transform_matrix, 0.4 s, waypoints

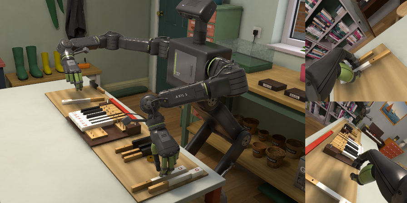R 543 -237 118, 1 21 -98, 12 97 21, 19, tips 15 30 124, 24 64 126, 7 63 125, -10 40 66, -22 39 60. L 532 447 49, 0 0 -100, -2 -100 0, 12, tips 15 -33 124, 23 -61 126, 6 -60 125, -10 -40 66, -22 -39 60. Base. Camera 1068 1142 675, -53 -75 -40, -83 56 4
right matrix: -0.993 0.119 0.006 0.543 0.117 0.971 0.208 -0.237 0.019 0.208 -0.978 0.118; gripper: 0.019; thumb: 0.015 0.030 0.124; index: 0.024 0.064 0.126; middle: 0.007 0.063 0.125; ring: -0.010 0.040 0.066; little: -0.022 0.039 0.060
left matrix: 1.000 -0.021 0.000 0.532 -0.021 -1.000 -0.002 0.447 0.000 0.002 -1.000 0.049; gripper: 0.012; thumb: 0.015 -0.033 0.124; index: 0.023 -0.061 0.126; middle: 0.006 -0.060 0.125; ring: -0.010 -0.040 0.066; little: -0.022 -0.039 0.060
base: 0.000 0.000 0.000

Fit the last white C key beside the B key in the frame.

right matrix: -0.994 0.112 0.007 0.543 0.111 0.970 0.214 -0.236 0.017 0.214 -0.977 0.118; gripper: 0.018; little: -0.021 0.039 0.060
left matrix: 1.000 -0.027 0.003 0.531 -0.027 -1.000 0.001 0.439 0.003 -0.001 -1.000 0.040; gripper: 0.013; little: -0.021 -0.039 0.060
base: 0.001 0.000 0.000
